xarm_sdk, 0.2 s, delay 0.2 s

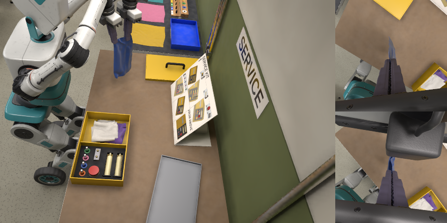R 387 43 325, 14 12 -98, 67 -74 1, 2. L 446 95 310, -5 -5 -100, 67 -74 0, 2. Base. Camera 494 -1046 1131, 13 63 -77, 99 -4 13
right.set_servo_cartesian([387.4, 43.3, 325.5, 179.5, -10.7, 42.1])
right.set_gripper_position(11)
left.set_servo_cartesian([446.4, 95.2, 310.4, 180.0, 3.9, 41.8])
left.set_gripper_position(15)
base.move(0.0, 0.0, 0.0)

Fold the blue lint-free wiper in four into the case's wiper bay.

right.set_servo_cartesian([388.1, 41.2, 340.5, 179.5, -10.8, 42.1])
right.set_gripper_position(2)
left.set_servo_cartesian([444.9, 94.2, 326.4, 180.0, 3.9, 41.8])
left.set_gripper_position(0)
